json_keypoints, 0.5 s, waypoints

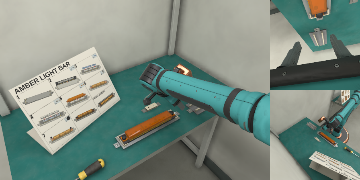R 455 -150 120, -4 -58 -81, 100 -8 0, 70. Camera 26 399 732, 62 -47 -63, -61 -79 -1
{"arm": {"points": [460.7, -80.1, 217.5, 410.4, -146.4, 120.0, 500.1, -153.4, 120.0]}}

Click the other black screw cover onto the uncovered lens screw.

{"arm": {"points": [418.8, -65.3, 259.3, 368.6, -132.1, 162.2, 458.3, -138.6, 161.9]}}
